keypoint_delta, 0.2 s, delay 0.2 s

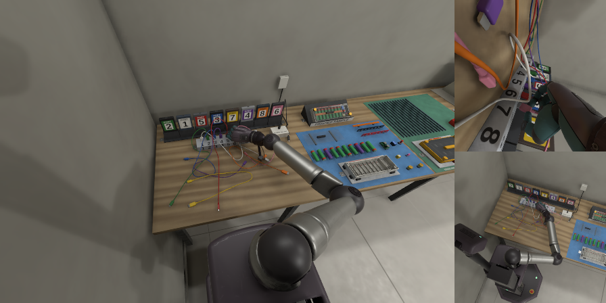R 32 700 674, -28 40 87, -96 -10 -26, 4, tips 20 33 107, 19 59 108, 7 45 62, -10 43 55, -23 42 50. Base. Camera 762, 0 79 61, 100 0 0

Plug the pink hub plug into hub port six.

R499501506495499498504500500t500511494i502489493m500500501r500500500l500500500 B500500500
